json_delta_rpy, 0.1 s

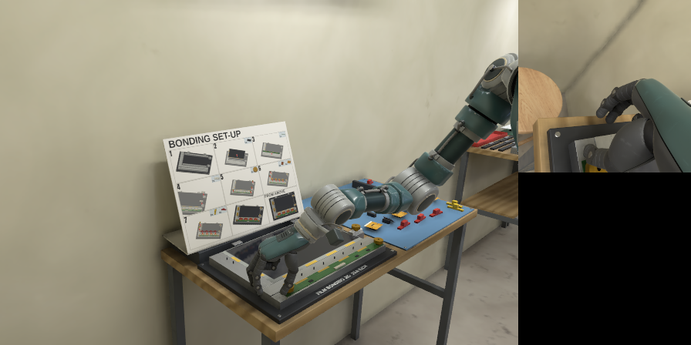R 623 -4 52, 13 1 -99, 99 6 13, 37, tips 20 21 124, 24 73 125, 6 74 125, -10 40 66, -22 39 60. Base. Camera 694 795 565, -5 -95 -30, -100 5 1

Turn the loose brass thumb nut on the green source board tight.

{"arm": {"position": {"x": -2.3, "y": -5.1, "z": 0.7}, "grip": 0.37}, "base": {"forward": 0.3, "left": 0.2, "turn_left": 0.0}}
